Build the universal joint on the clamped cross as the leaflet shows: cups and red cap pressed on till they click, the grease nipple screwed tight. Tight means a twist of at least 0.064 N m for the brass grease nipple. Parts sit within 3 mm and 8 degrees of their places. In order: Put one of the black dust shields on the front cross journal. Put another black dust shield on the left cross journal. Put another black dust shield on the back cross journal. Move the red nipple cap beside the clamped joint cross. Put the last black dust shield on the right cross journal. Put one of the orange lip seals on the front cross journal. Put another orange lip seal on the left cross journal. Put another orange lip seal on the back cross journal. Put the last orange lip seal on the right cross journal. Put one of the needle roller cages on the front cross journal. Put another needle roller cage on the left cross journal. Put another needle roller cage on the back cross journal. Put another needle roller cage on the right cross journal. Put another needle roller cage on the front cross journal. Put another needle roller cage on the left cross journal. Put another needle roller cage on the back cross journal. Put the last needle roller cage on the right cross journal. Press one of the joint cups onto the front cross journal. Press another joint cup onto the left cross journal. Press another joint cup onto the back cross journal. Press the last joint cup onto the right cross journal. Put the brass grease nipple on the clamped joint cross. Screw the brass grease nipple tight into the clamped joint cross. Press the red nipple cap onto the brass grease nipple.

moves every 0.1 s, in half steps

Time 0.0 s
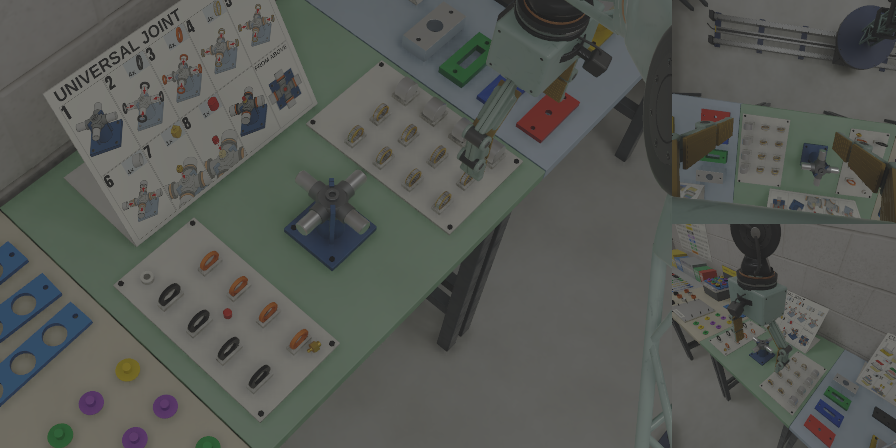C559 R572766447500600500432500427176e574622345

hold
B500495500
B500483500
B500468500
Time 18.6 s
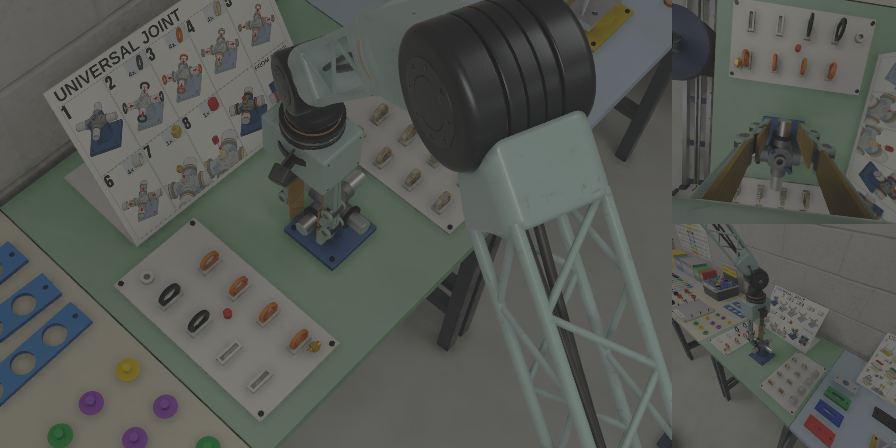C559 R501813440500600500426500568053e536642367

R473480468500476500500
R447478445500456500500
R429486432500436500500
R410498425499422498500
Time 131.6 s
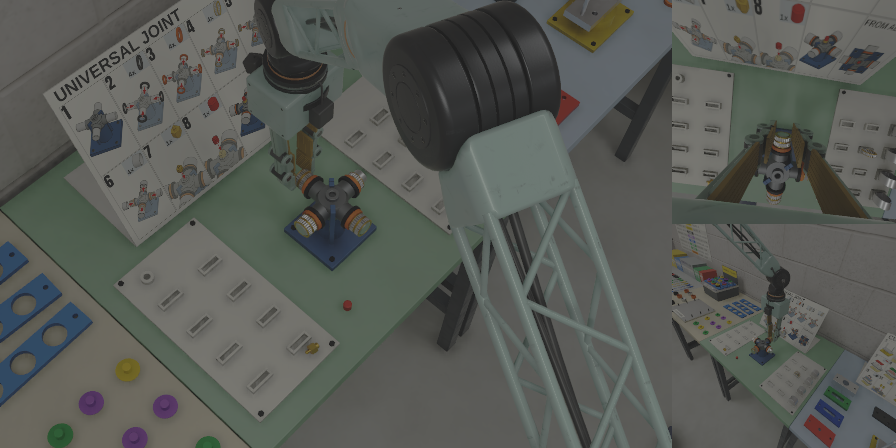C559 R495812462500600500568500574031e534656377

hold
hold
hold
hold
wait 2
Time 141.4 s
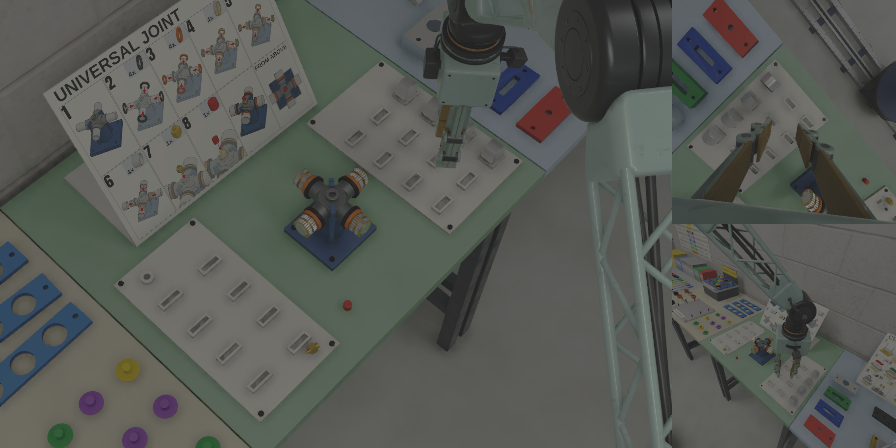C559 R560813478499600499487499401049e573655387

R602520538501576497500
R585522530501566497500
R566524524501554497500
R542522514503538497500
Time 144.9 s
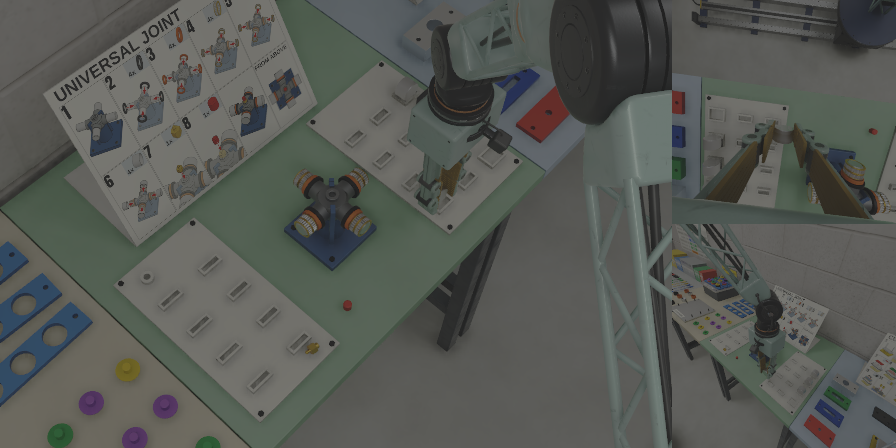C559 R550816452501600502432502427036e565641377

R406482408
R417486421
R428490437
R445494458
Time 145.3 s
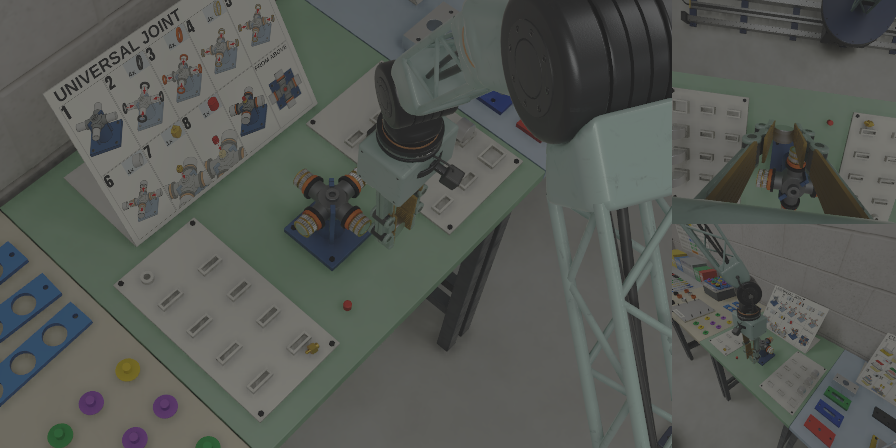C559 R532813436501600502432502427036e553634367

R461496476
R481498491
hold
hold
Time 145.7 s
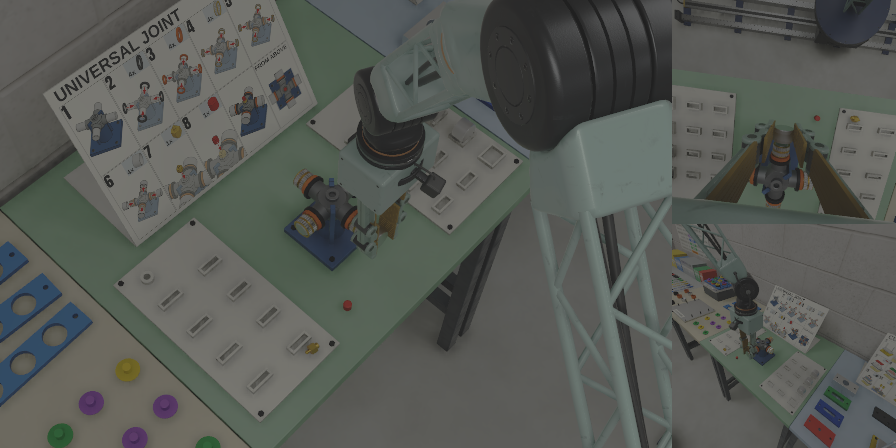C559 R527813432501600500432500427036e550633366

R500500500
hold
R497500503
R492498509
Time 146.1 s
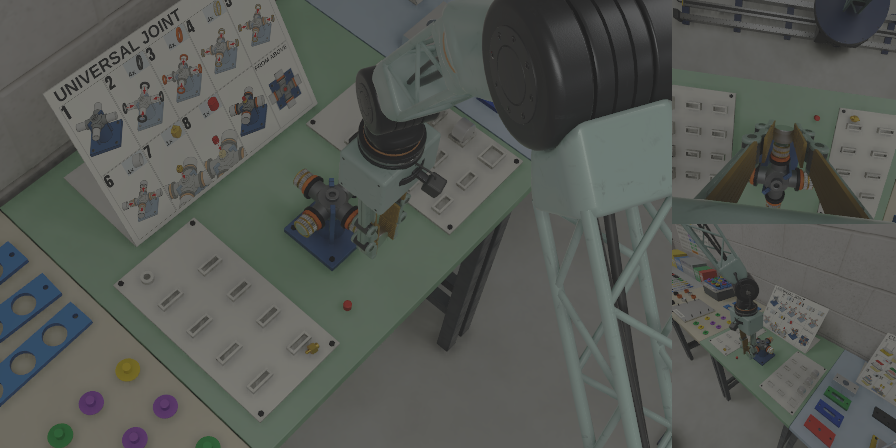C559 R527813433500600500432500427036e551634366

R490500509
R488500510
R486500510
R485500513
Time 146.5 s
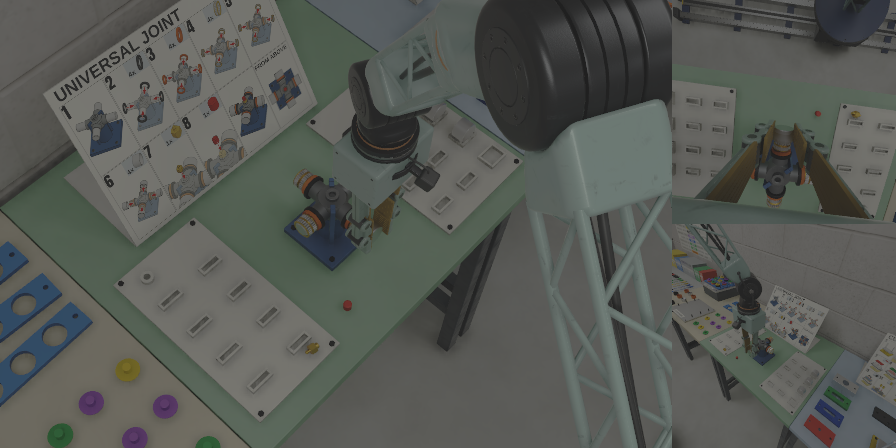C559 R525813435500600499432500427036e549635367

R486500515503498501500
R485500513
R488500510
R494500506
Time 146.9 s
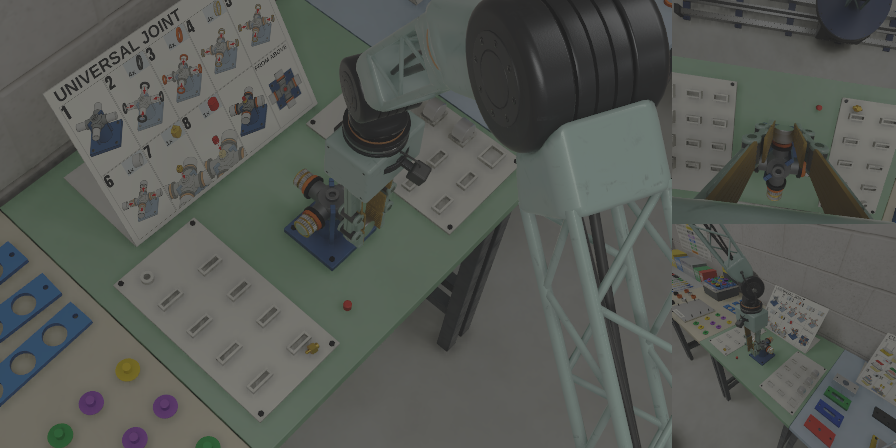C559 R522813437500600500432500426036e548636368

hold
R497500503503500501500
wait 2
R499500503
R500500500
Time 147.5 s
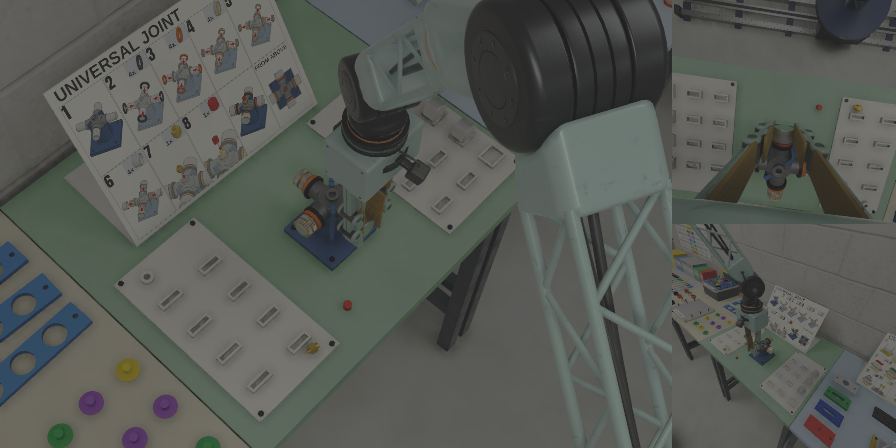C559 R522813437500600500432500426036e548636368

R502500499
R503500497
hold
hold
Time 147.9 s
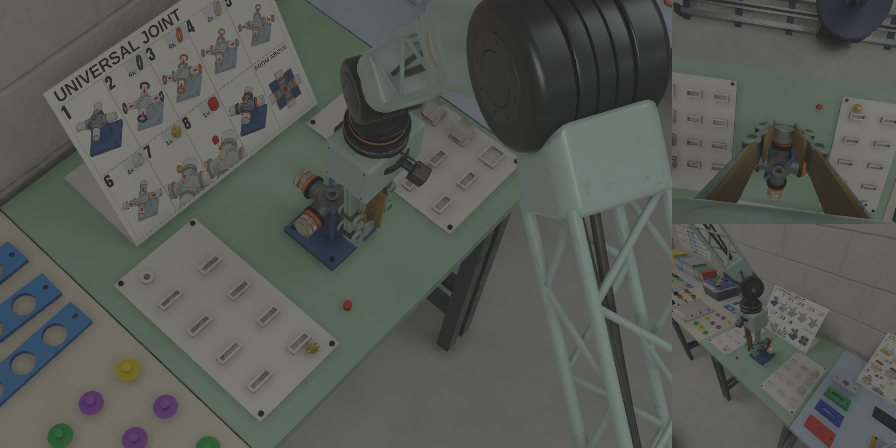C559 R522813437500600501432500426036e548636367

R499500498497500499514
R500500500497500499513
hold
R500500500
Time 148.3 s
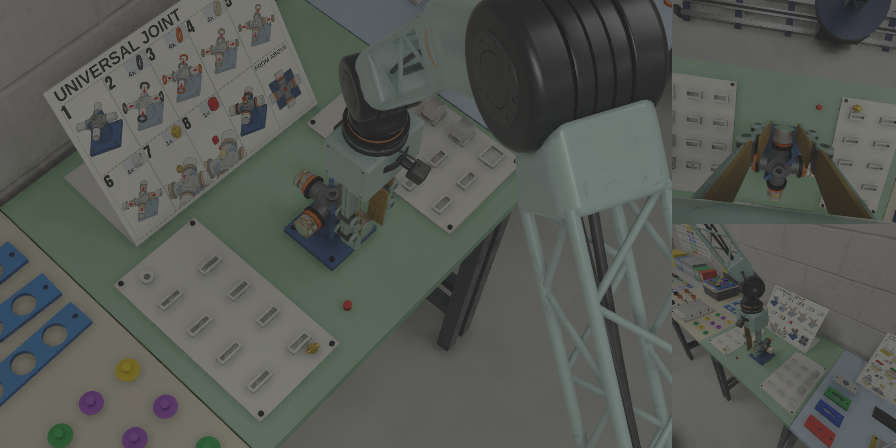C559 R522813437500600500432500426050e548636368

hold
hold
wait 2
R504478505
R510454514
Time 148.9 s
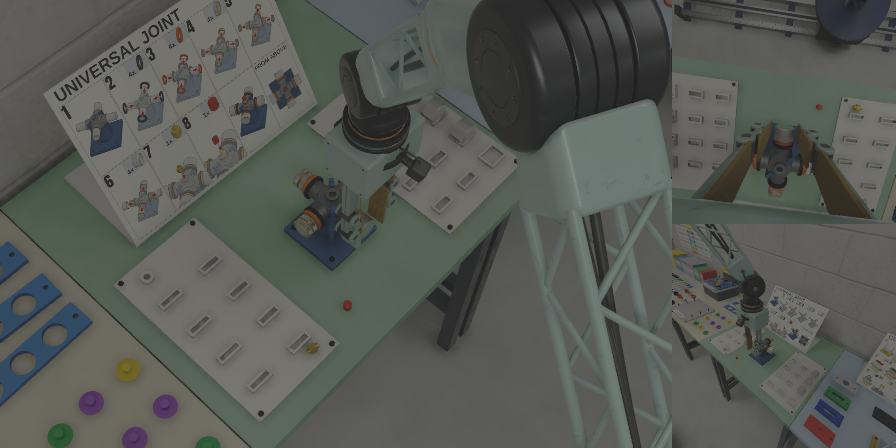C559 R522811438500600500432500426050e548636367

R530434535
R548434560
R568452586500500500500
R582474602
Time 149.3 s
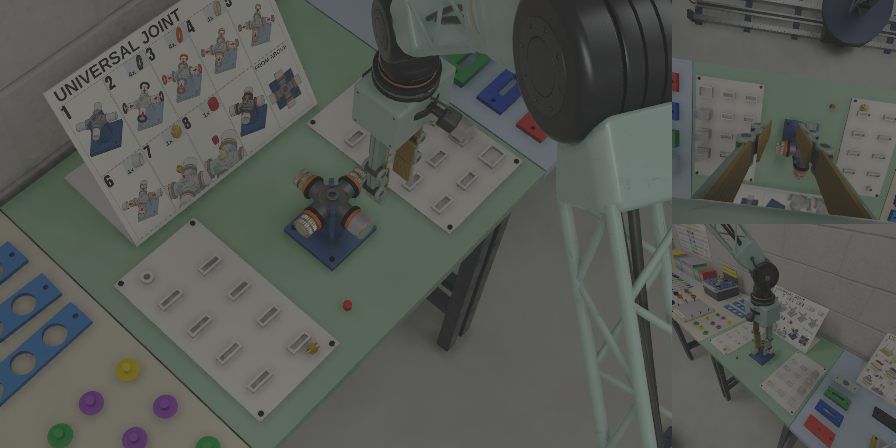C559 R533798451500600500432500426050e556632367

R587502611
R587518613
R586534609
R585546606
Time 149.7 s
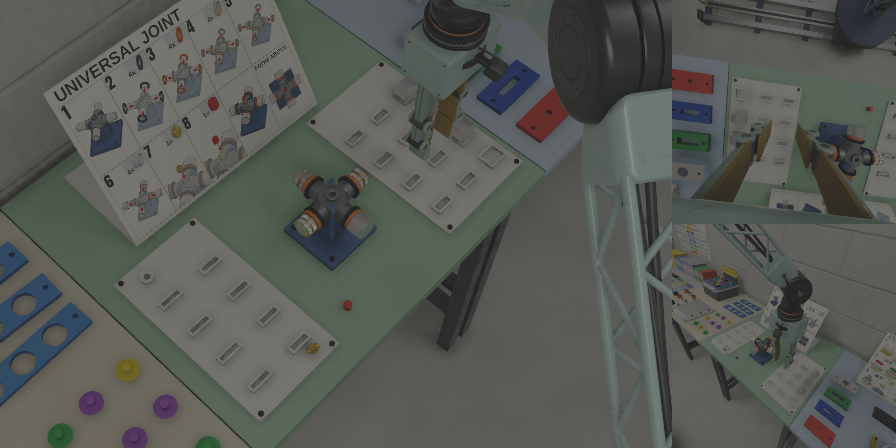C559 R551802474499600498432498426050e567645380

R581558600
R575566594
R563566581
R551560562
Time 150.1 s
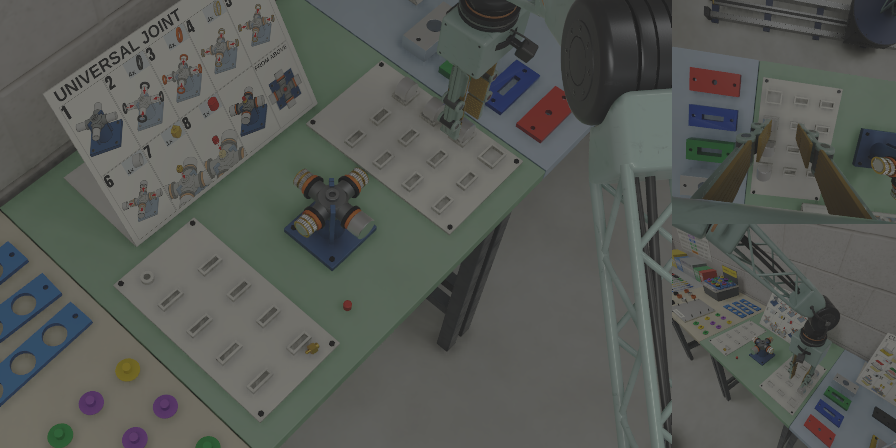C559 R565814492499600498432498426050e576664393

R533548540
R520538523
R507522510
hold
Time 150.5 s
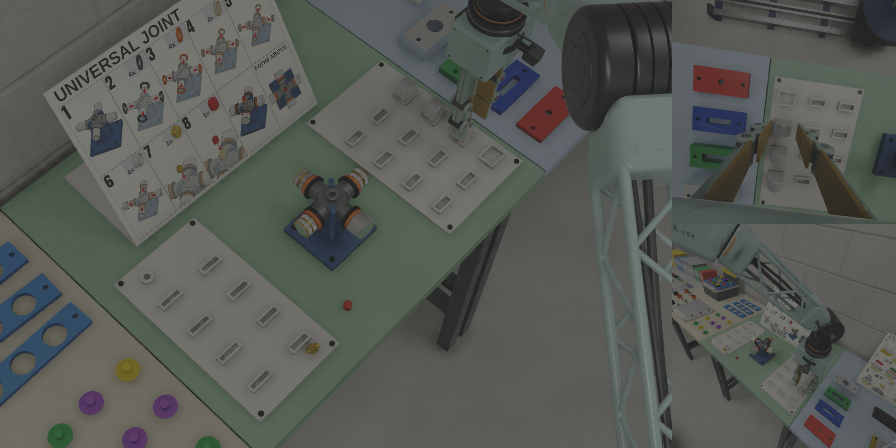C559 R569820496500600499432499426050e578673398

hold
R500500500
hold
hold
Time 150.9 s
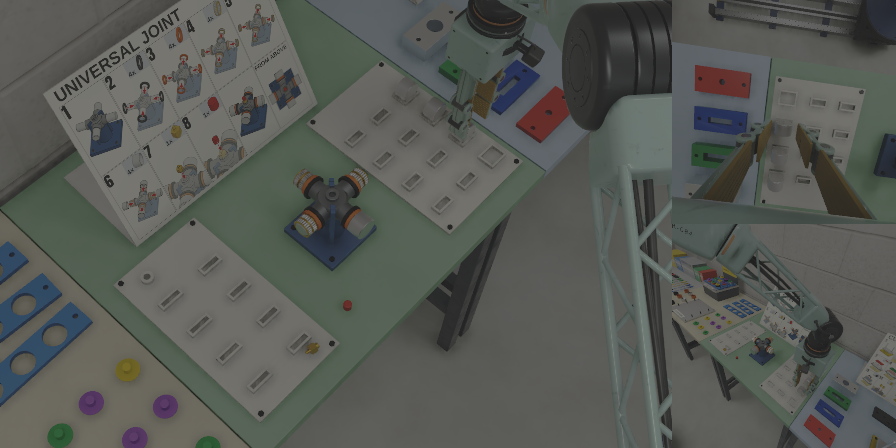C559 R569820496500600500432500426050e578672397

R500516500
R500534500
R501544502
R501536502
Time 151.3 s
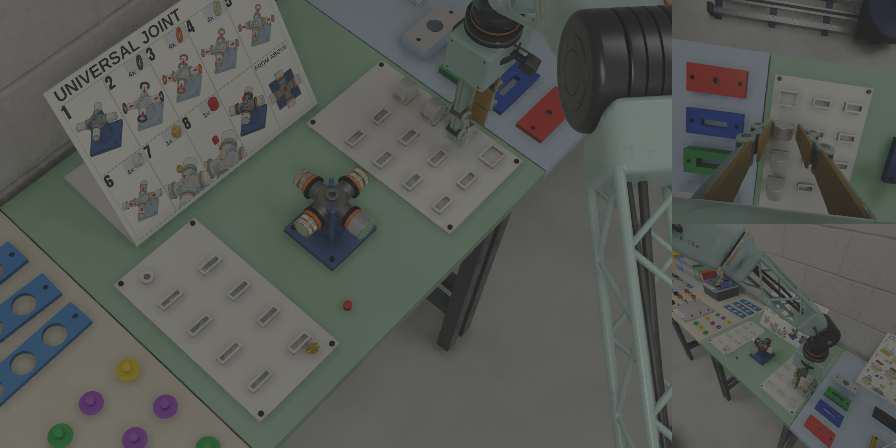C559 R569827497500600500432500426050e578675399

R500522500
R499512498
hold
R500502500
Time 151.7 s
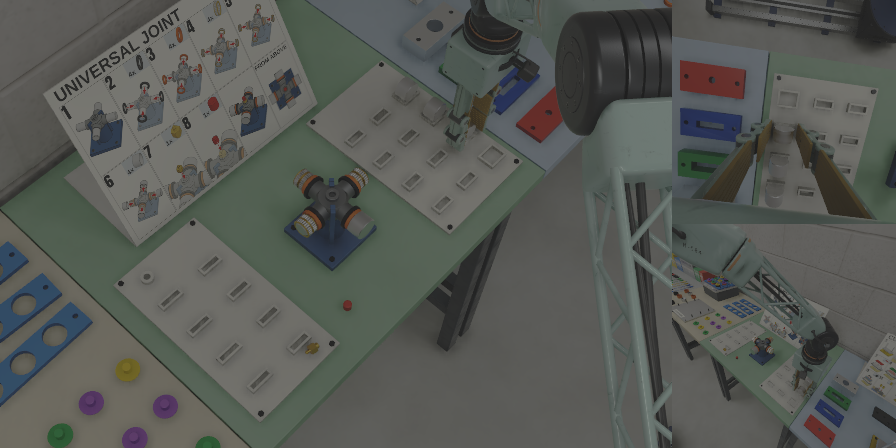C559 R569829496500600500432500426050e578677400

hold
R501500502500500500477
hold
hold
hold
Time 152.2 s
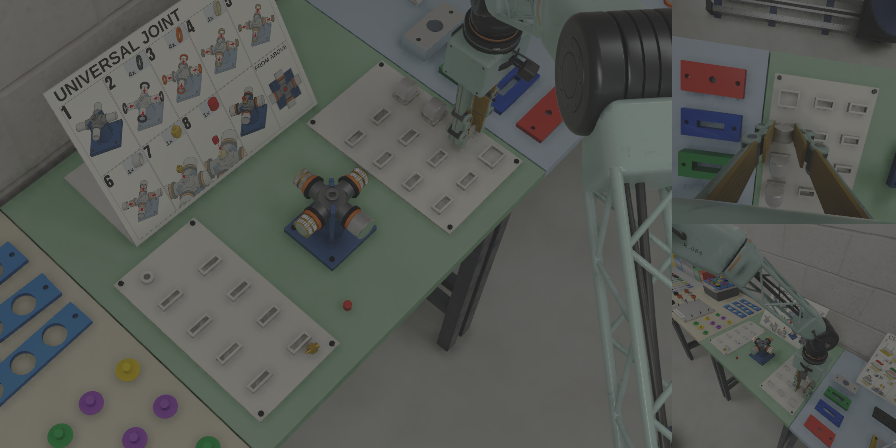C559 R569829497500600500432500426036e578677400

hold
hold
R499492498
R497480497500502500500
R486458488500512500500
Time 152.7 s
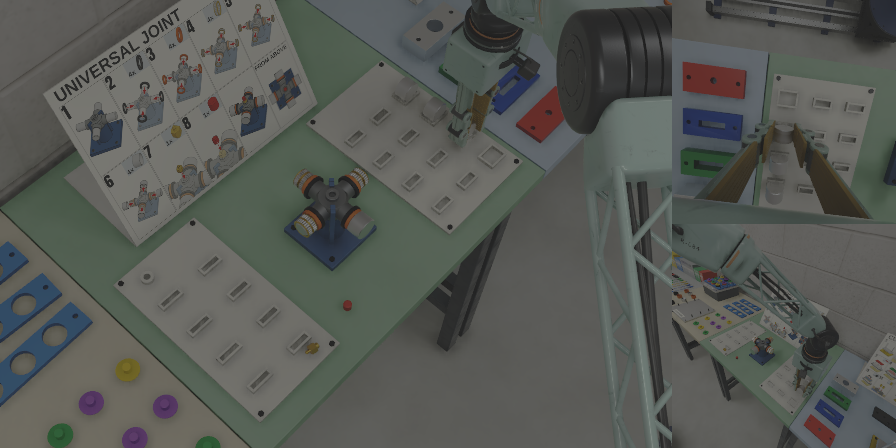C559 R569827496500600500432500427036e578676399

R471442473500524500500
R445432450498534501500
R425430433498540501500
R413436422497542499500
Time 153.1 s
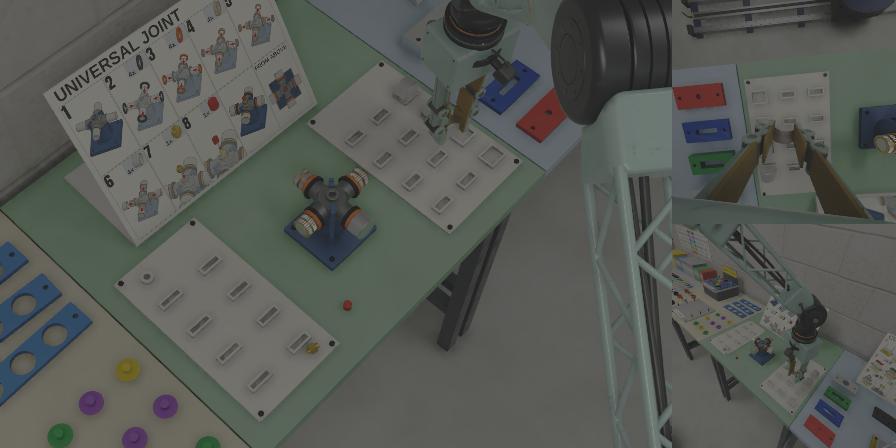C559 R556813485500600503415501447036e572660391

R410444419496542499500
R407452416494544500500
R407456416494544502500
R404462415494544502500
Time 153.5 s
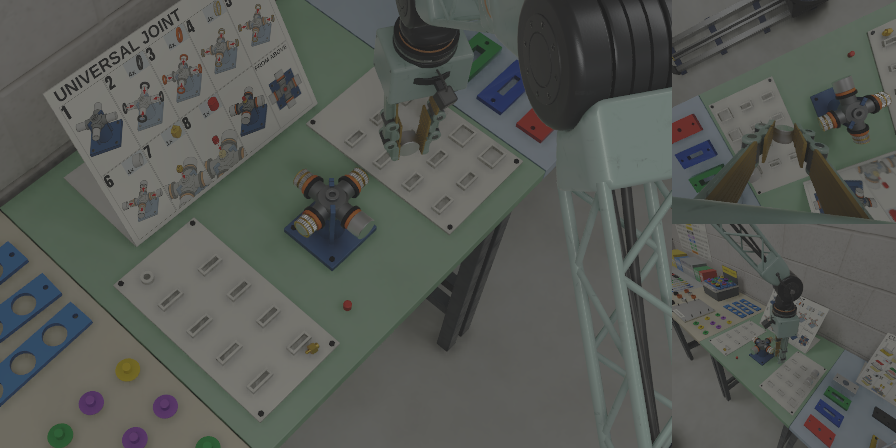C559 R540804470501600502404501473036e561645379

R404466413494544502500
R402474413494544502500
R399478412496546501500
R399486412496548501500
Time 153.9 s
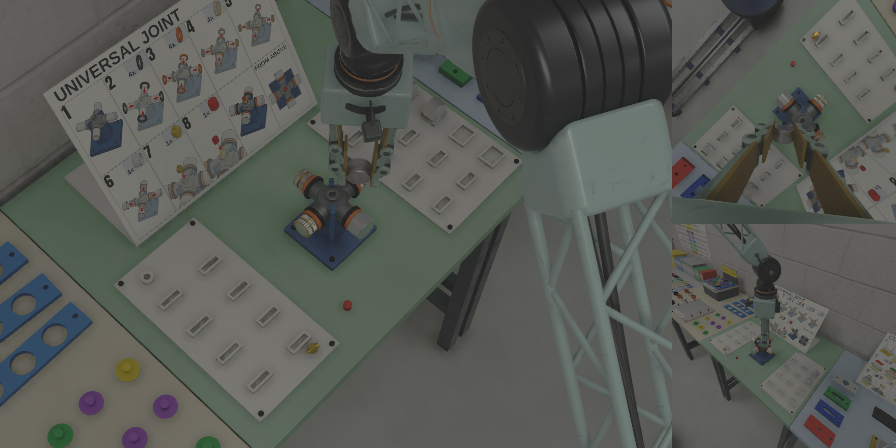C559 R517798450501600502401501510036e549635367

R399492412496550501500
R401504416497550503500
R406516420497552503500
R422532436497550503500
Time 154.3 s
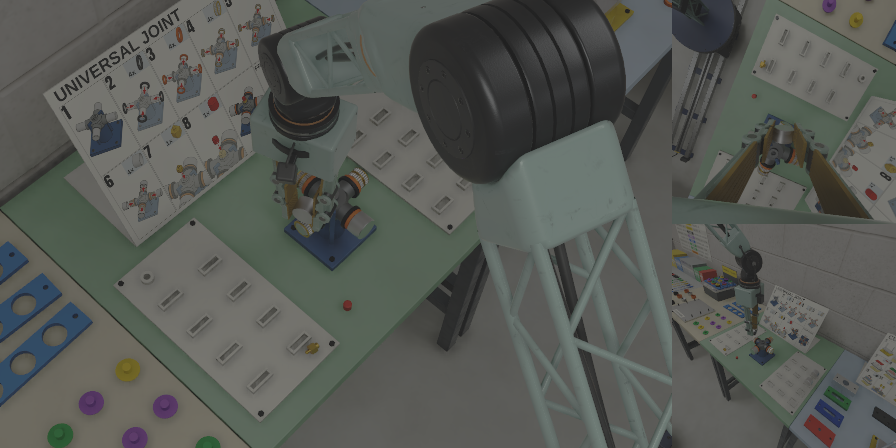C559 R499798434501600502409500542036e537631358

R444544455497544503500
R471554482497536503500
R494556502497526503500
R509546514499516503500
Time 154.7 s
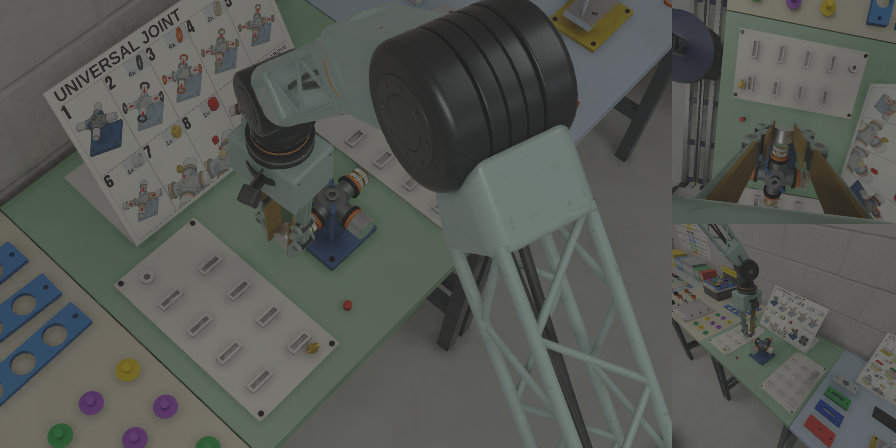C559 R491808429501600500424501565036e530637359

R514532517501510502500
R507514510
hold
hold
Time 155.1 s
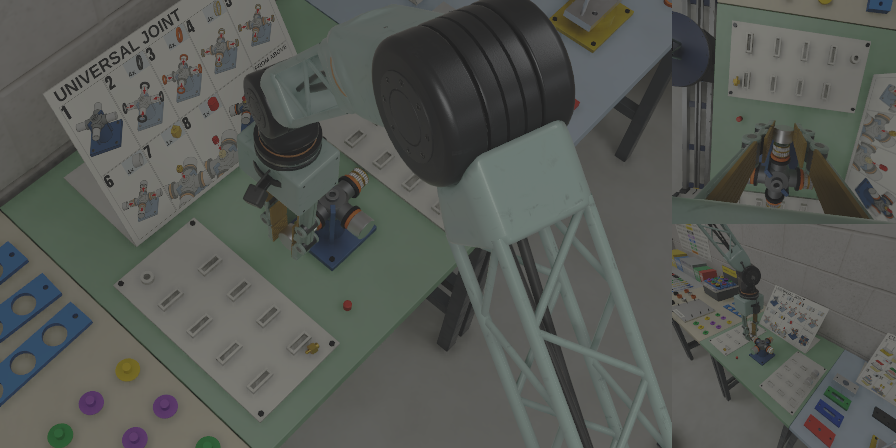C559 R493813431500600500427500568036e531639363

hold
R503500503
R506502506
R509502510
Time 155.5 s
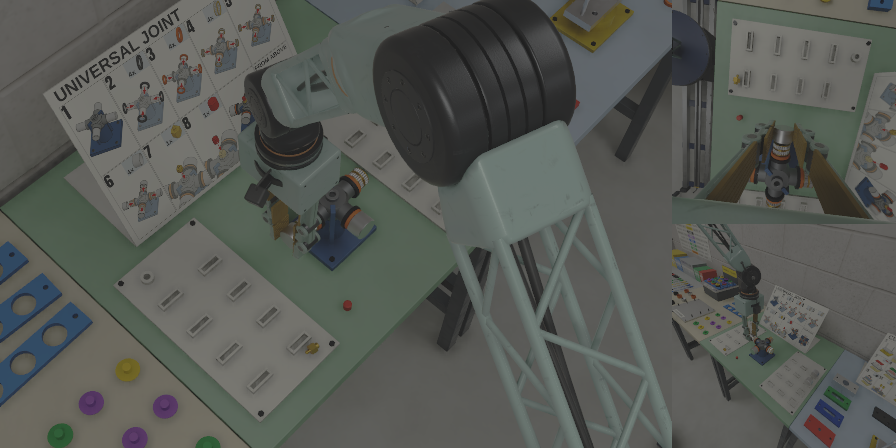C559 R494813432500600500427500568036e531640363

R512500511
R512498513
R515500514
R515500516
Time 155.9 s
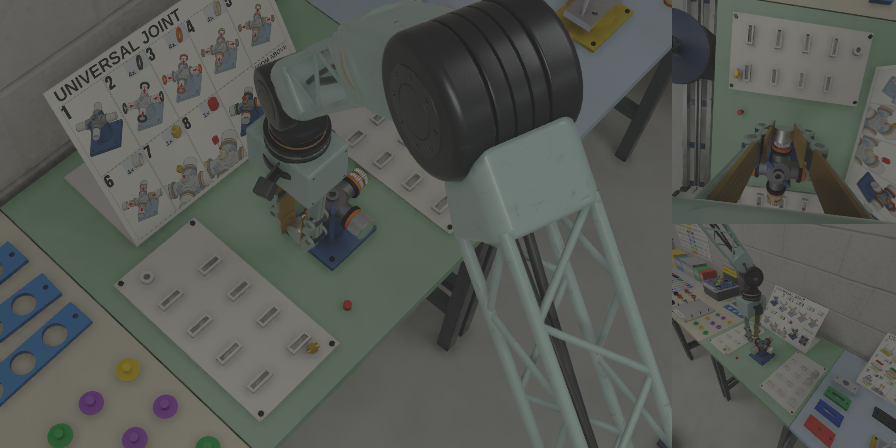C559 R497813435500600500427500568036e533640364

R513500515
R507498510
R504500507
R504500505
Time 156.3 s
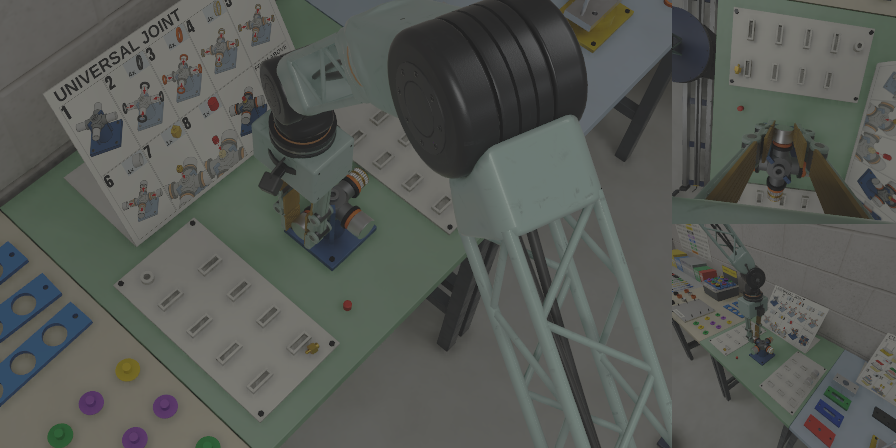C559 R498813436500600500426500568036e534641365

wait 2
R501500502
R500500500
R499500498
R497500497
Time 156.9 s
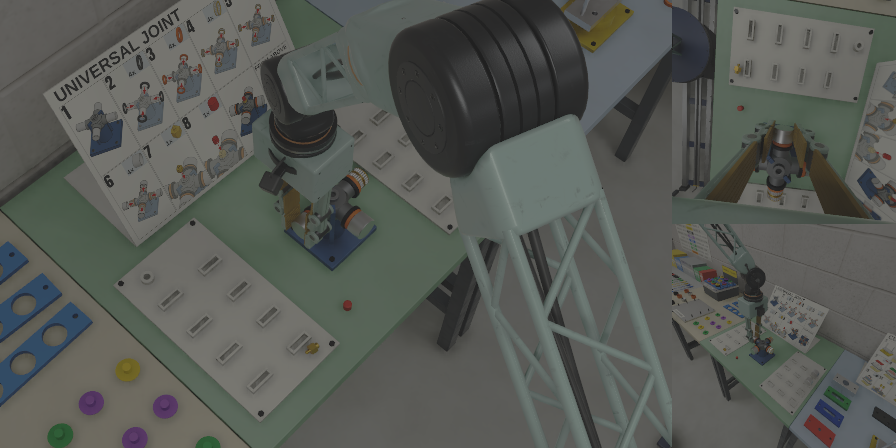C559 R498813436500600500427500568036e534641365

hold
hold
R500500500500500500514
R502500499500500500513
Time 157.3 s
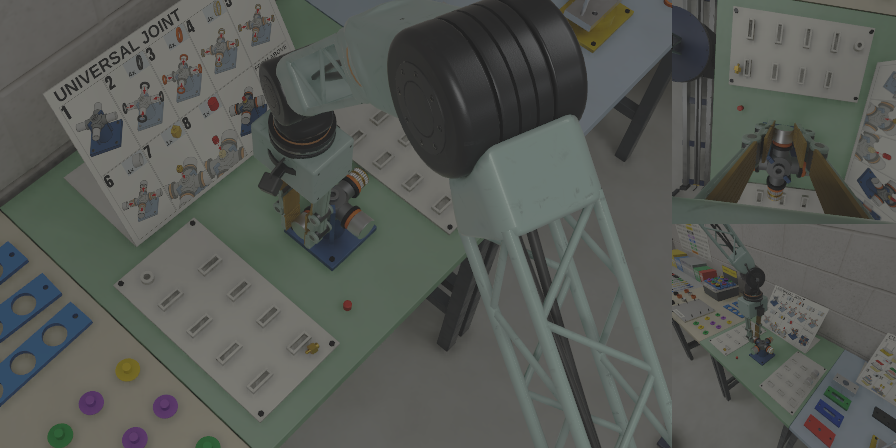C559 R498813436500600500426500568039e534641365

hold
R500500500
hold
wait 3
R501478504500496500500
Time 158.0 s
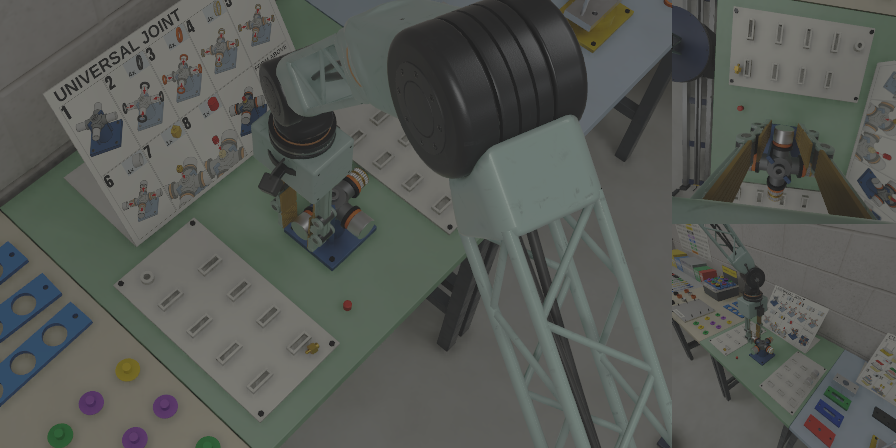C559 R498813436500600500427500568050e534641365

R505456509500490500500
R516436524500480500500
R527436546500470500500
R543448577498456501500
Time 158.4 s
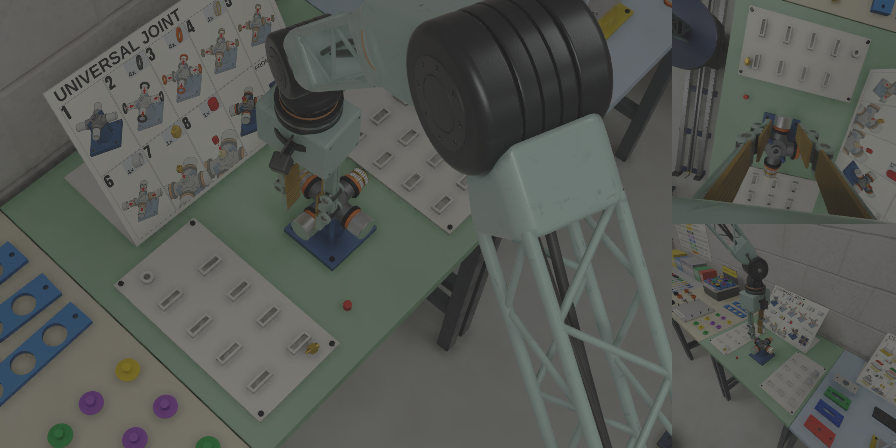C559 R501801441500600501418500557050e538636363

R556468598498446501500
R565494614499442498500
R565508616500442500500
R566522618502444499500
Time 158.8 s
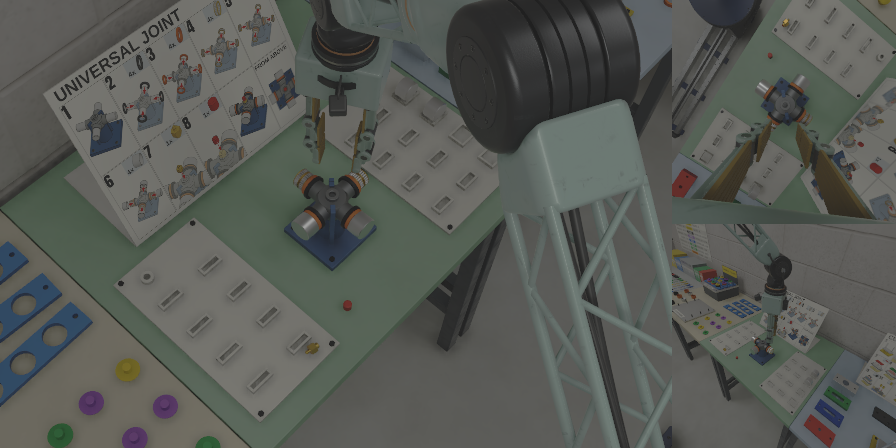C559 R513797463500600499402500520050e546644374

R568532617504444499500
R565536616504444501500
R565538616504446501500
R565546616504446501500
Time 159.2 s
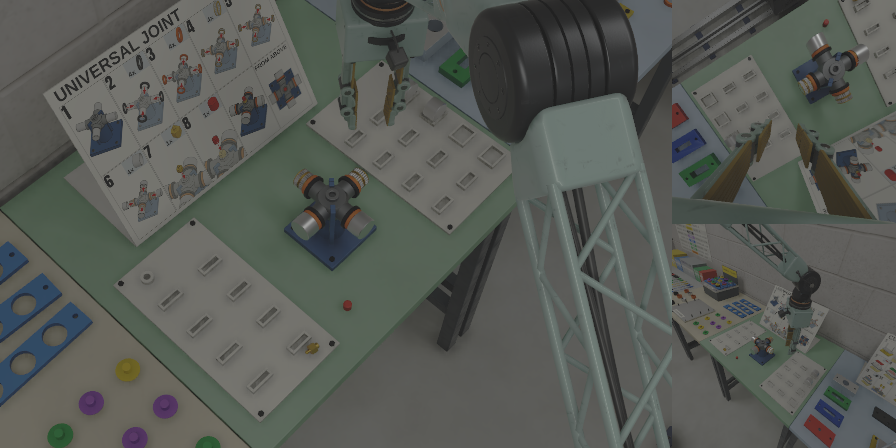C559 R527803487499600498402499480050e554663388

R564548612506446500500
R560550607506446500500
R556550600506450500500
R547548584506456500500
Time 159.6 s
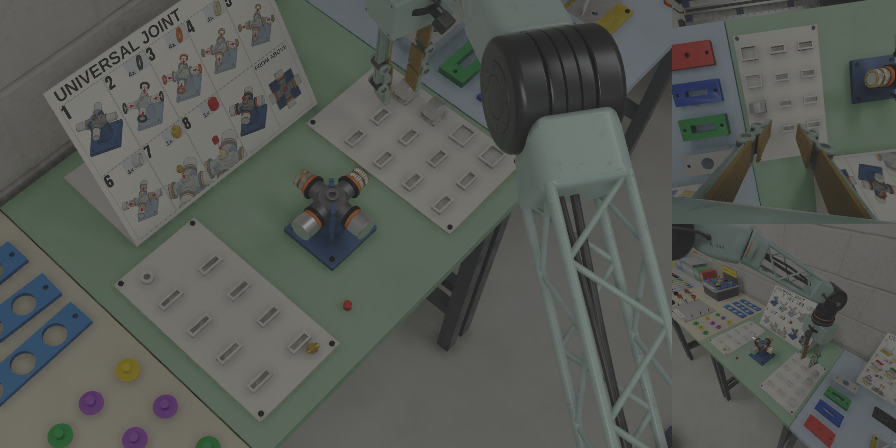C559 R539812508499600497417498445050e561688402

R537542566506462498500
R522534543506472498500
R513528527506480498500
R506516513
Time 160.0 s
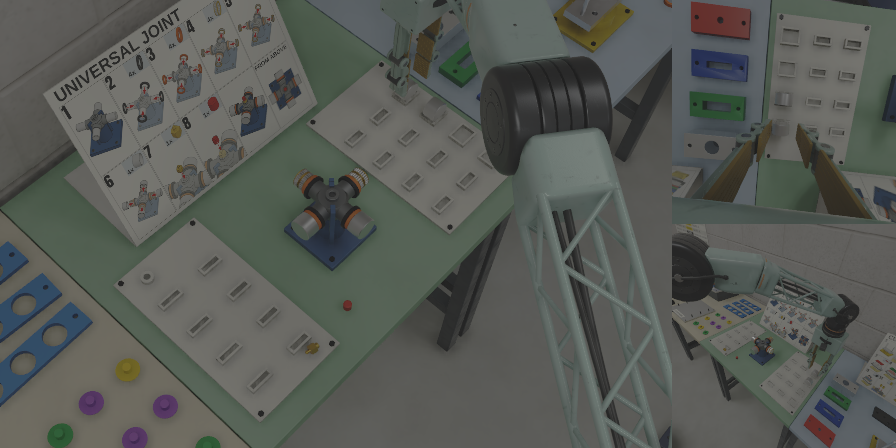C559 R545820518500600498431499428050e564705407

R502506506504496501500
hold
hold
R500516500
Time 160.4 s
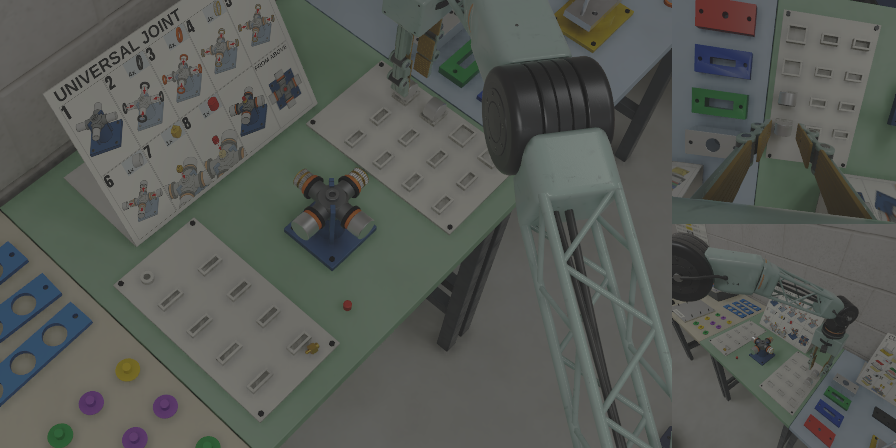C559 R545820519500600500432500426050e565704407

R500532500
R500542500
R500536500
R501522502
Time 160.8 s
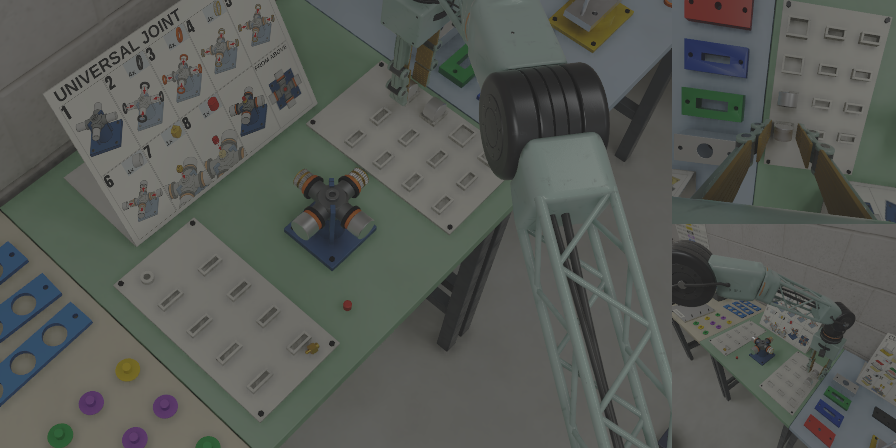C559 R545827519500600500432500426050e564708408

R501514502
R500504500
hold
hold
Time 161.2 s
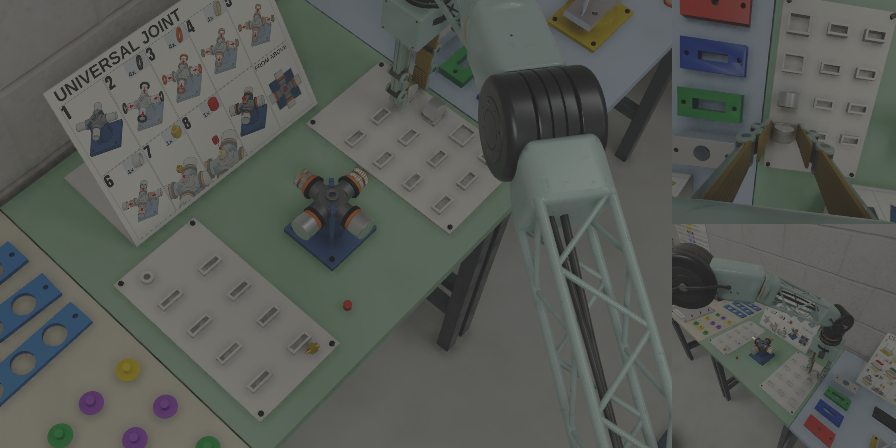C559 R545829519500600500432500426050e564709408

R500500500500500500477
hold
hold
hold
